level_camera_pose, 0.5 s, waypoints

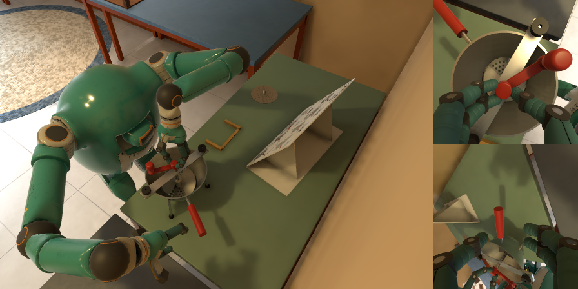R -127 747 288, 37 80 48, -74 56 -38, 50, tips 0 -34 146, 12 33 147, -12 34 147. L -157 772 551, -6 97 -23, -95 1 32, 13, tips 0 14 145, 12 -18 146, -12 -13 146. Base. Camera 967, -2 78 62, 100 2 0
R468687322537580548426556462050t500500500i500500500m500500500 L461693388494597477405501532013t500500500i500500500m500500500 B500500500

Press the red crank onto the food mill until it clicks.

R468687322537580548426556463050 L461695388494597477405502532000t500473485i500525488m500519491
